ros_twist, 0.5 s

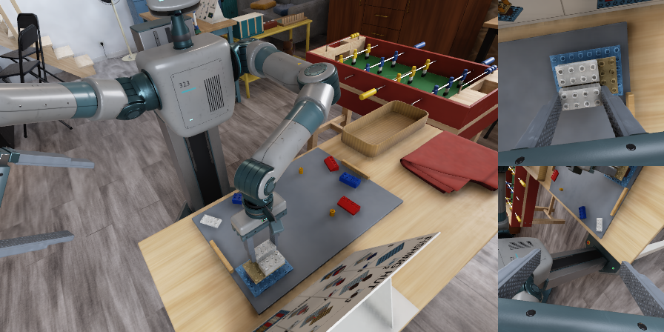R 510 -444 386, -33 66 -67, 23 -63 -74, 128. L 627 -133 71, 0 0 -100, -1 -100 0, 62. Camera 988 -353 732, -66 38 -65, 57 82 -10

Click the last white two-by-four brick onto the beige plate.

right_twist: {linear: {x: 0.000, y: 0.000, z: 0.000}, angular: {x: 0.00, y: 0.00, z: 0.00}}
right_gripper: {position: 0.128}
left_twist: {linear: {x: 0.008, y: 0.000, z: -0.005}, angular: {x: 0.00, y: 0.00, z: 0.01}}
left_gripper: {position: 0.050}
